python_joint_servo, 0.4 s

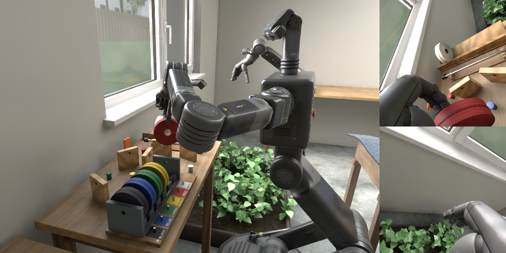R joints 116 98 -73 123 -99 99 -136, 330 -470 305, 0 0 -100, 91 -42 0, 96, tips 15 -12 123, 21 106 124, 4 106 125, -13 107 122, -28 104 102. L joints 97 72 -73 124 93 -67 -3, 419 230 240, 16 8 -98, -59 80 -4, 25, tips 15 -26 124, 23 -66 126, 6 -66 126, -10 -43 56, -22 -42 51. Torso joints 255. Base. Camera -74 1033 534, 42 -85 -33, -90 -45 1
right.servo_j([2.021, 1.705, -1.276, 2.140, -1.735, 1.727, -2.371])
right.gripper.move(0.096)
right.move_thumb(0.015, -0.012, 0.123)
right.move_index(0.021, 0.106, 0.124)
right.move_middle(0.004, 0.106, 0.125)
right.move_ring(-0.013, 0.107, 0.122)
right.move_little(-0.028, 0.104, 0.102)
left.servo_j([1.691, 1.262, -1.271, 2.162, 1.628, -1.161, -0.051])
left.gripper.move(0.025)
left.move_thumb(0.015, -0.026, 0.124)
left.move_index(0.023, -0.066, 0.126)
left.move_middle(0.006, -0.066, 0.126)
left.move_ring(-0.010, -0.043, 0.056)
left.move_little(-0.022, -0.042, 0.051)
torso.move(0.255)
base.move(0.000, 0.000, 0.000)

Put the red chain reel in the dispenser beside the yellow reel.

right.servo_j([2.021, 1.704, -1.275, 2.140, -1.736, 1.728, -2.371])
left.servo_j([1.617, 1.489, -1.197, 1.968, 2.071, -1.287, -0.816])
left.gripper.move(0.011)
left.move_thumb(0.016, -0.039, 0.121)
left.move_index(0.023, -0.060, 0.124)
left.move_middle(0.006, -0.060, 0.124)
left.move_ring(-0.010, -0.043, 0.055)
left.move_little(-0.021, -0.041, 0.051)
